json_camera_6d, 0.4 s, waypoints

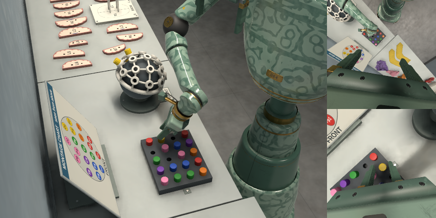R -5 83 1491, -50 55 67, 21 -67 71, 37. L 139 -226 1039, -2 73 69, 74 47 -48, 110. Base. Camera 1959, 2 -73 -69
{"right": {"position": [-0.005, 0.083, 1.491], "rotation": [-0.839, -0.499, -0.219, 0.214, -0.672, 0.709], "gripper": 0.037}, "left": {"position": [0.139, -0.226, 1.039], "rotation": [0.672, -0.499, 0.548, 0.741, 0.473, -0.478], "gripper": 0.110}, "base": [0.000, 0.000, 0.000]}

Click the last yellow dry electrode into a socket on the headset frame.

{"right": {"position": [-0.005, 0.104, 1.511], "rotation": [-0.839, -0.498, -0.218, 0.214, -0.671, 0.710], "gripper": 0.037}, "left": {"position": [0.139, -0.226, 1.039], "rotation": [0.672, -0.499, 0.548, 0.741, 0.473, -0.477], "gripper": 0.110}, "base": [0.000, 0.000, 0.000]}
